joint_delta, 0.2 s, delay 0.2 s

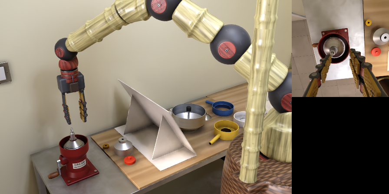R joints -42 54 -5 72 0 59 -140, 595 515 1036, 0 0 -100, 4 -100 0, 45. Torso joints 318. Camera -569 737 1656, 82 -37 -43, -43 -90 -3

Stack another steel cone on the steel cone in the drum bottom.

R580402525605501474465501
